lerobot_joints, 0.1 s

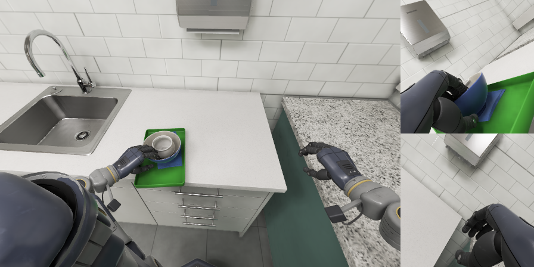R joints 76 90 -114 120 -21 -16 104, 494 -165 1061, 51 30 -81, 70 41 59, 31, tips 15 24 125, 21 70 125, 4 70 125, -12 71 122, -28 73 109. L joints 90 -8 -23 108 77 -92 -80, 382 322 957, 63 -26 -74, -68 28 -68, 24, tips 15 -28 124, 21 -66 125, 4 -66 125, -13 -66 122, -27 -68 109. Torso joints 636. Camera 107 28 1497, 64 25 -73, 36 -93 0
{"right_j1.pos": 75.6, "right_j2.pos": 89.9, "right_j3.pos": -113.8, "right_j4.pos": 120.3, "right_j5.pos": -21.3, "right_j6.pos": -16.3, "right_j7.pos": 104.0, "right_grip.pos": 33, "right_thumb_x.pos": 14.8, "right_thumb_y.pos": 23.6, "right_thumb_z.pos": 124.6, "right_index_x.pos": 21.0, "right_index_y.pos": 69.8, "right_index_z.pos": 125.3, "right_middle_x.pos": 4.0, "right_middle_y.pos": 69.8, "right_middle_z.pos": 125.2, "right_ring_x.pos": -12.4, "right_ring_y.pos": 70.8, "right_ring_z.pos": 121.7, "right_little_x.pos": -27.5, "right_little_y.pos": 72.6, "right_little_z.pos": 109.0, "left_j1.pos": 90.4, "left_j2.pos": -8.1, "left_j3.pos": -22.7, "left_j4.pos": 107.6, "left_j5.pos": 76.7, "left_j6.pos": -92.5, "left_j7.pos": -80.2, "left_grip.pos": 25, "left_thumb_x.pos": 15.3, "left_thumb_y.pos": -27.6, "left_thumb_z.pos": 124.4, "left_index_x.pos": 21.4, "left_index_y.pos": -66.3, "left_index_z.pos": 124.8, "left_middle_x.pos": 3.7, "left_middle_y.pos": -66.4, "left_middle_z.pos": 125.2, "left_ring_x.pos": -12.7, "left_ring_y.pos": -66.0, "left_ring_z.pos": 121.5, "left_little_x.pos": -27.4, "left_little_y.pos": -68.2, "left_little_z.pos": 109.5, "t1.pos": 635.5}

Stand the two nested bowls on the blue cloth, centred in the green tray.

{"right_j1.pos": 75.6, "right_j2.pos": 89.9, "right_j3.pos": -113.8, "right_j4.pos": 120.4, "right_j5.pos": -21.3, "right_j6.pos": -16.3, "right_j7.pos": 104.0, "right_grip.pos": 32, "right_thumb_x.pos": 14.7, "right_thumb_y.pos": 23.7, "right_thumb_z.pos": 124.5, "right_index_x.pos": 21.0, "right_index_y.pos": 70.5, "right_index_z.pos": 125.5, "right_middle_x.pos": 4.1, "right_middle_y.pos": 69.4, "right_middle_z.pos": 125.4, "right_ring_x.pos": -12.5, "right_ring_y.pos": 71.6, "right_ring_z.pos": 121.8, "right_little_x.pos": -27.4, "right_little_y.pos": 72.3, "right_little_z.pos": 108.8, "left_j1.pos": 90.3, "left_j2.pos": -6.9, "left_j3.pos": -22.1, "left_j4.pos": 110.9, "left_j5.pos": 76.1, "left_j6.pos": -94.1, "left_j7.pos": -76.1, "left_grip.pos": 25, "left_thumb_x.pos": 15.2, "left_thumb_y.pos": -27.7, "left_thumb_z.pos": 123.8, "left_index_x.pos": 21.3, "left_index_y.pos": -66.1, "left_index_z.pos": 124.8, "left_middle_x.pos": 3.7, "left_middle_y.pos": -66.4, "left_middle_z.pos": 126.2, "left_ring_x.pos": -12.7, "left_ring_y.pos": -66.2, "left_ring_z.pos": 121.5, "left_little_x.pos": -27.4, "left_little_y.pos": -68.3, "left_little_z.pos": 109.5, "t1.pos": 635.6}
